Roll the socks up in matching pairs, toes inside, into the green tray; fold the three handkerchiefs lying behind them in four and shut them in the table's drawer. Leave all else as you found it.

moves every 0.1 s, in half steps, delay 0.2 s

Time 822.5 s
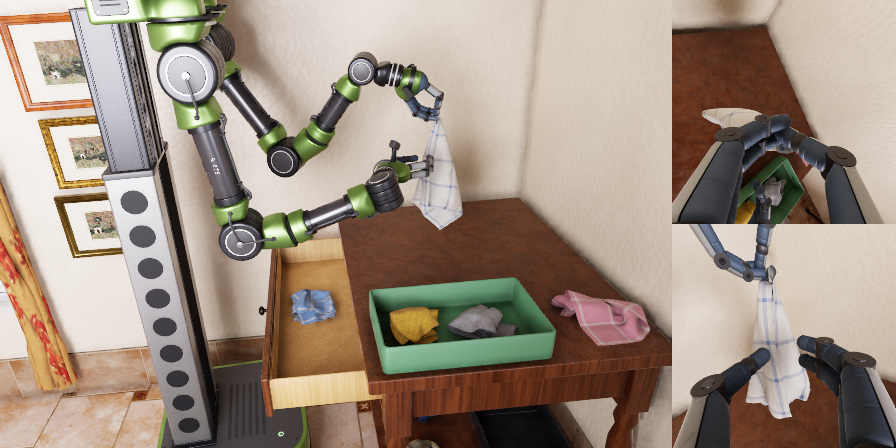C526 R549611569573500568568500427030t500476645i512522646m488523647e436631514 L563586591565574517572448454000t500499639i512499642m488492645e457616607

hold
hold
hold
hold
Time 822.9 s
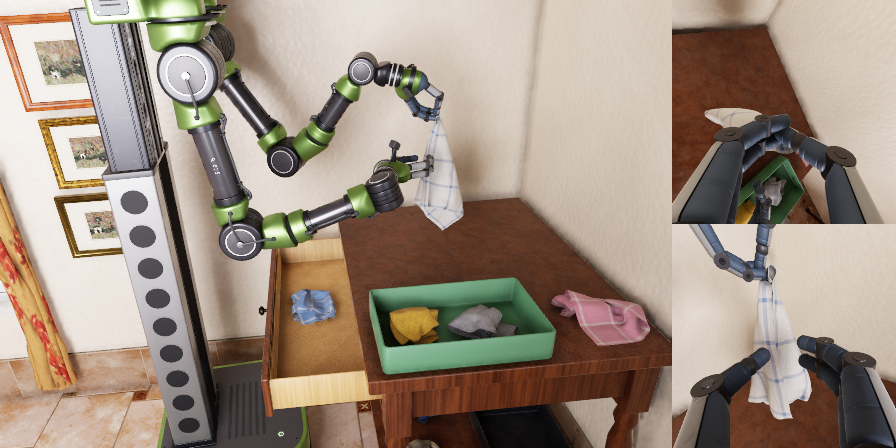C526 R549611569573500568568500427030t500476645i512522646m488523647e436631514 L563586591565574517572448454000t500499639i512499642m488492645e457616607

hold
hold
hold
hold
hold
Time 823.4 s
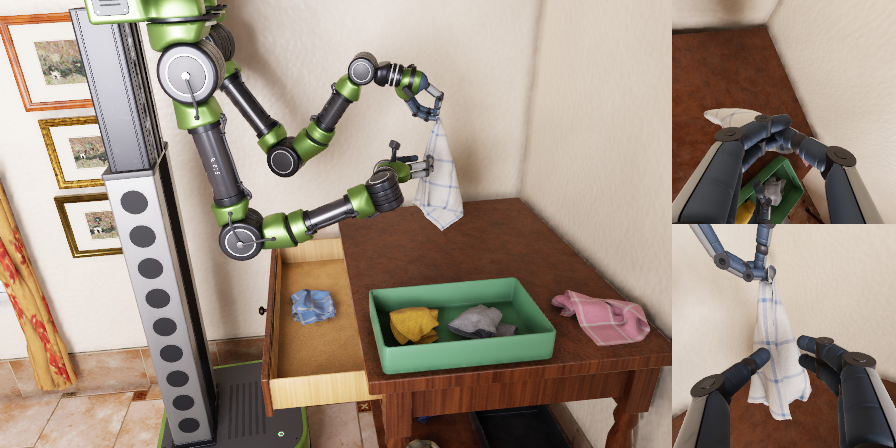C526 R549611569573500568568500427030t500476645i512522646m488523647e436631514 L563586591565574517572448454000t500499639i512499642m488492645e457616607

hold
hold
hold
hold
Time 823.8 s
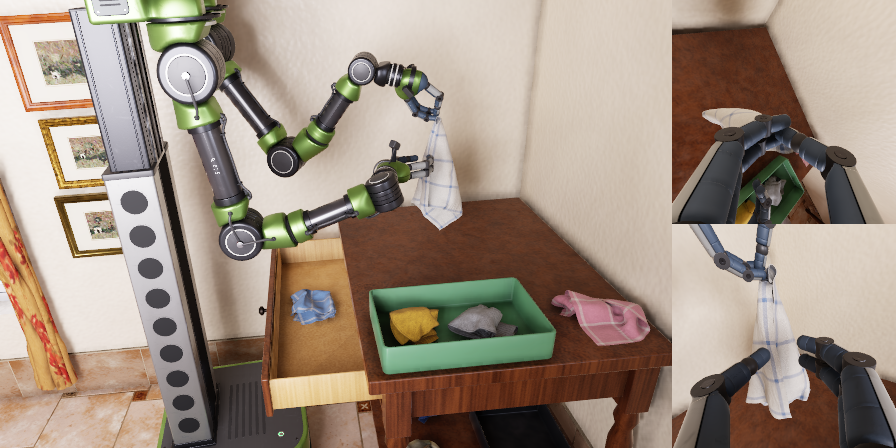C526 R549611569573500568568500427030t500476645i512522646m488523647e436631514 L563586591565574517572448454000t500499639i512499642m488492645e457616607

hold
hold
R501494504
R507488507
R517480511
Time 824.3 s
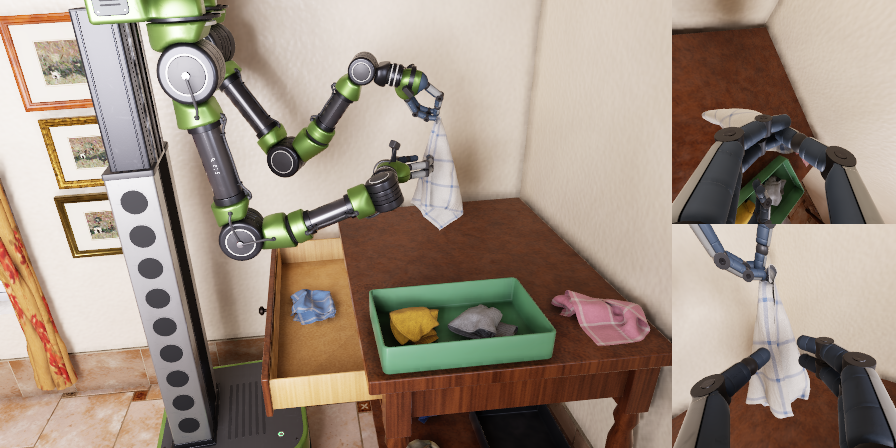C526 R549611569573500568568500427030t500476645i512522646m488523647e436631514 L563586591565574517572448454000t500499639i512499642m488492645e457616607

R521474511
R524472514
R524472514
R526470514
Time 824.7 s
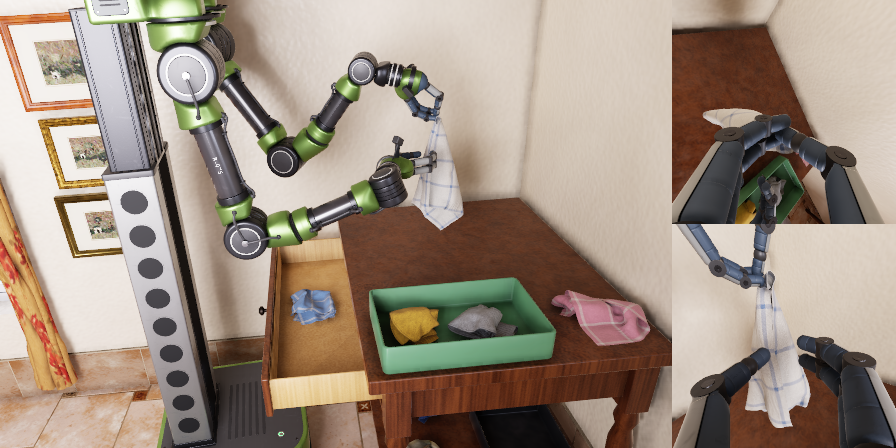C526 R552609570573500568568500427030t500476645i512522646m488523647e439631514 L563586591565574517572448454000t500499639i512499642m488492645e457616607

R524470514
R523472511
R519478511
R511484508
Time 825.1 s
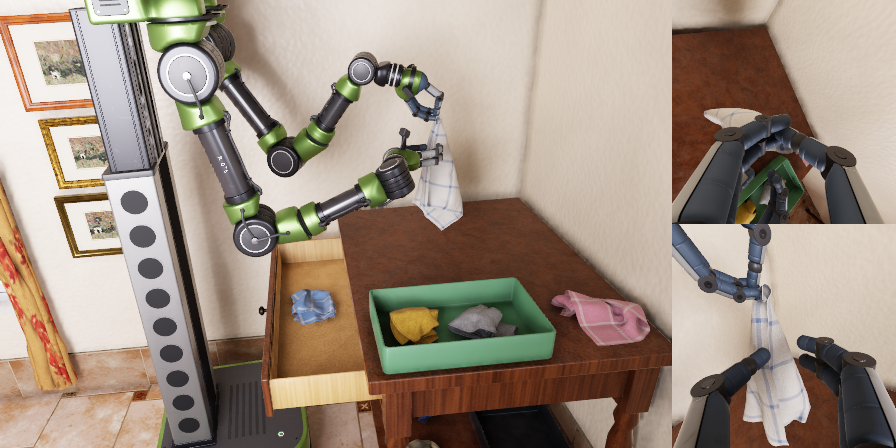C526 R556604572573500568568500427030t500476645i512522646m488523647e444630515 L563586591565574517572448454000t500499639i512499642m488492645e457616607

R505490505
hold
hold
hold
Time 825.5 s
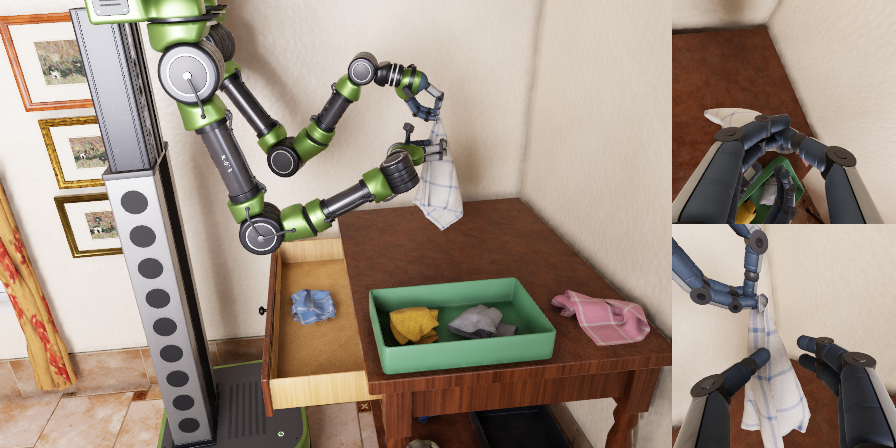C526 R559602573573500568568500427030t500476645i512522646m488523647e448629515 L563586591565574517572448454000t500499639i512499642m488492645e457616607

R499498506
R501498510
R504498517
R505498521500500498500
R509498524
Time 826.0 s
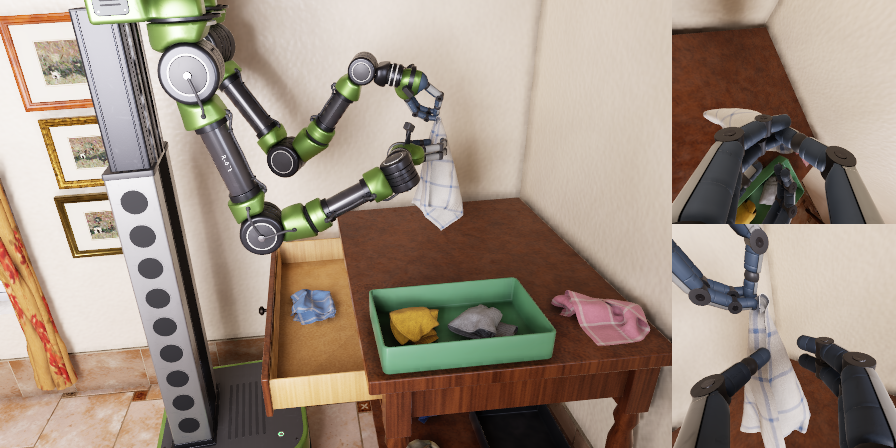C526 R559602574573500568568500427030t500476645i512522646m488523647e448629515 L563586591565574517572448454000t500499639i512499642m488492645e457616607

R511498524
R513498524
R513498522
R513498522
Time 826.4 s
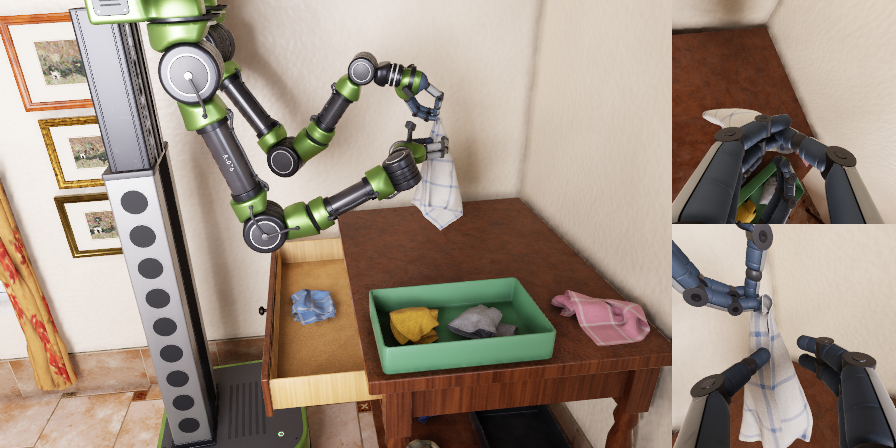C526 R561602577573500568568500427030t500476645i512522646m488523647e450628516 L563586591565574517572448454000t500499639i512499642m488492645e457616607

R515498520
R516498516
R516498513
R515498508
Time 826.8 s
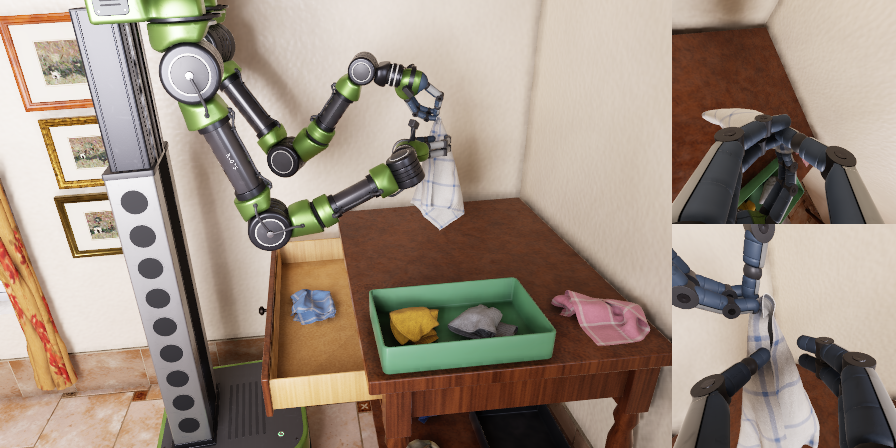C526 R563602580573499568568500427030t500476645i512522646m488523647e452627517 L563586591565574517572448454000t500499639i512499642m488492645e457616607

R516498504
R516498500
R514498498
R515500496
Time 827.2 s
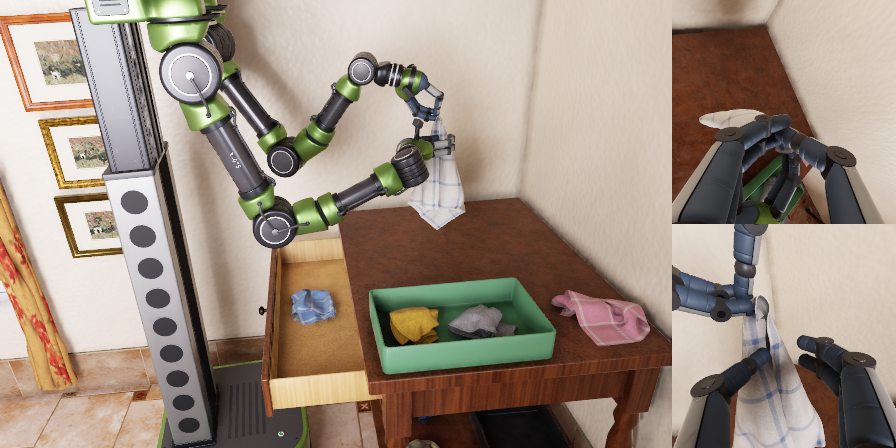C526 R566602582573499568568500427030t500476645i512522646m488523647e455626518 L563586591565574517572448454000t500499639i512499642m488492645e457616607

R513500494
R513500494
R509500495
hold
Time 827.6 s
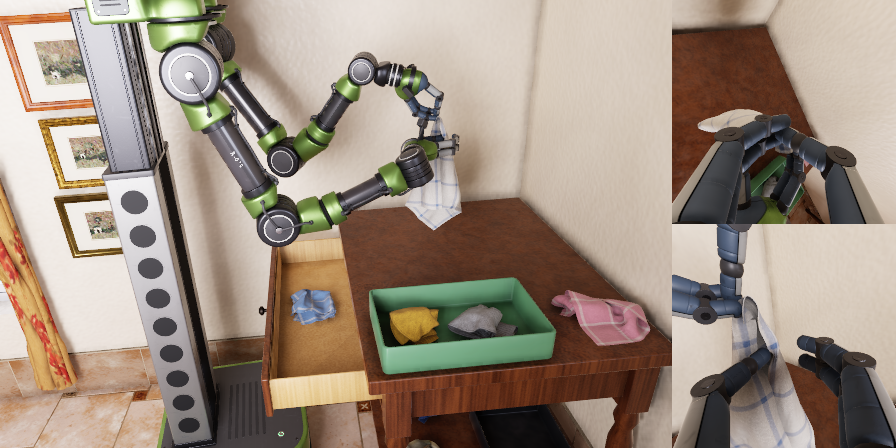C526 R569602581573500568568500427030t500476645i512522646m488523647e457626518 L563586591565574517572448454000t500499639i512499642m488492645e457616607

R502498500
hold
hold
hold
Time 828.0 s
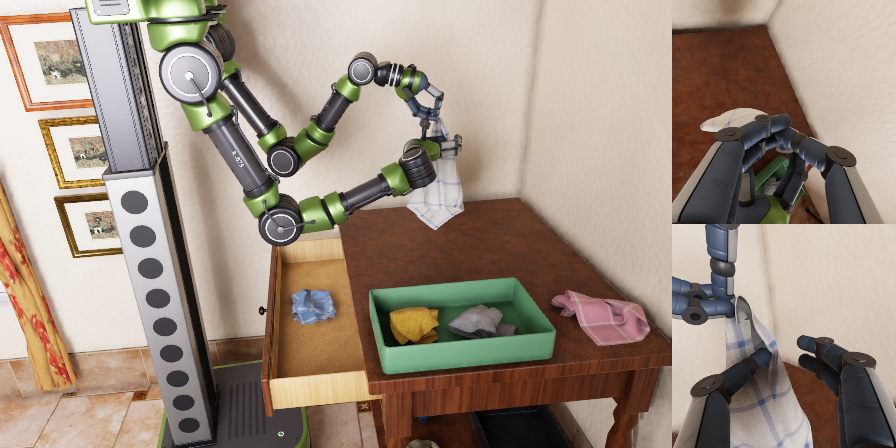C526 R570602580573500568568500427030t500476645i512522646m488523647e458625518 L563586591565574517572448454000t500499639i512499642m488492645e457616607

hold
hold
hold
hold
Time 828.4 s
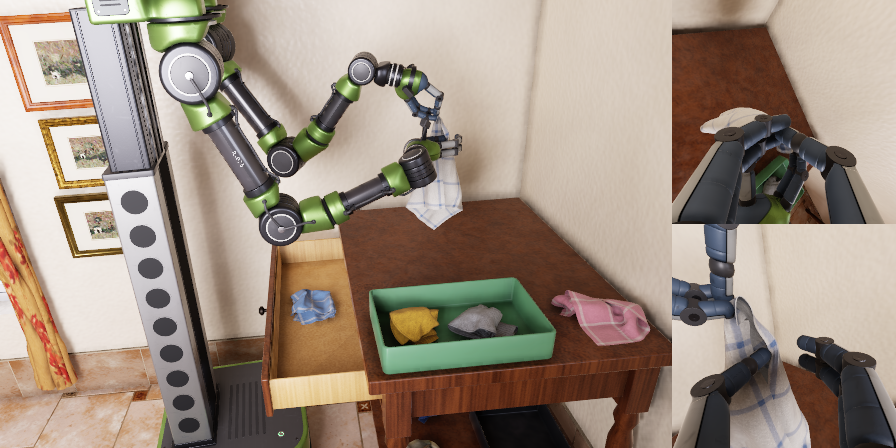C526 R570602581573500568568500427030t500476645i512522646m488523647e458625518 L563586591565574517572448454000t500499639i512499642m488492645e457616607

hold
hold
hold
hold
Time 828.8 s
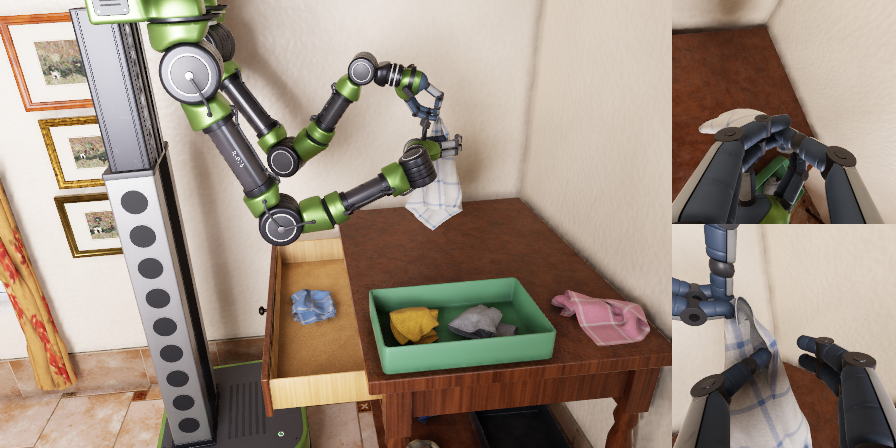C526 R570602581573500568568500427030t500476645i512522646m488523647e458625518 L563586591565574517572448454000t500499639i512499642m488492645e457616607

hold
hold
hold
hold
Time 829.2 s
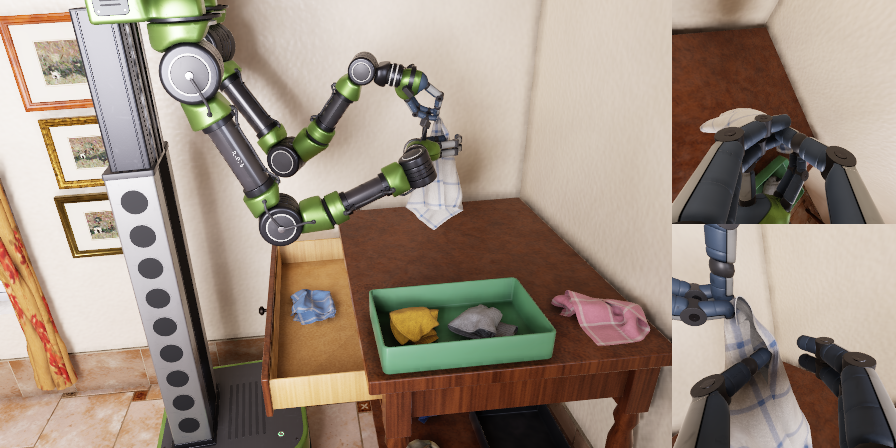C526 R570602581573500568568500427030t500476645i512522646m488523647e458625518 L563586591565574517572448454000t500499639i512499642m488492645e457616607

hold
Rt500501500m500499500
R497498508t500502499i500499500m500498499
R496498514500500502500t500508497i500494498m500493498
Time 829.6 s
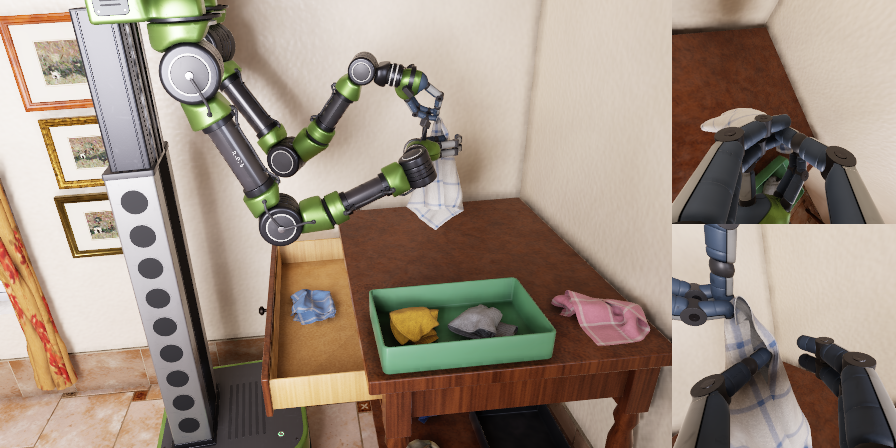C526 R570602581573500568568500427029t500476645i512522646m488523647e458625518 L563586591565574517572448454000t500499639i512499642m488492645e457616607

R497498520t500503500i500499500m500498500
R499500522t500510497i500493498m500492498
R499500522t500499502i500500501m500499501
R499502518t500502500i500497500m500497500
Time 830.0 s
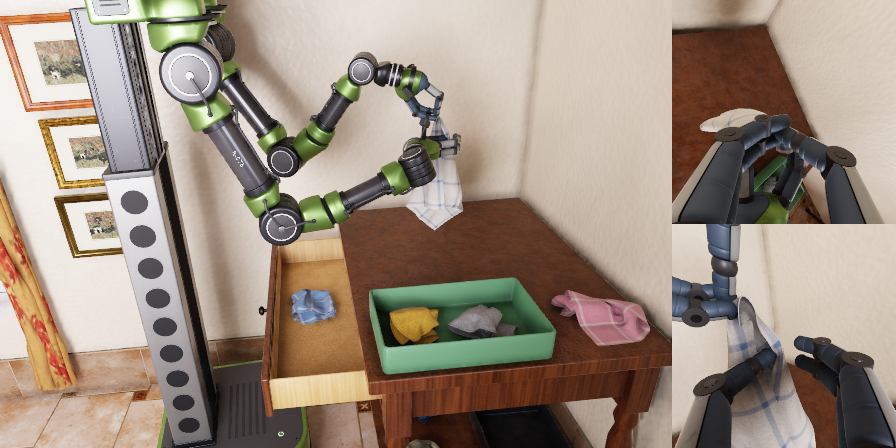C526 R570602582573500568568500427021t500481644i512520645m488519646e458625518 L563586591565574517572448454000t500499639i512499642m488492645e457616607

R500502514t500510496i500491497m500491497
R498502512t500500501i500500501m500500501
R499500508t500509497i500493498m500493498
Rt500494503i500502502m500503502
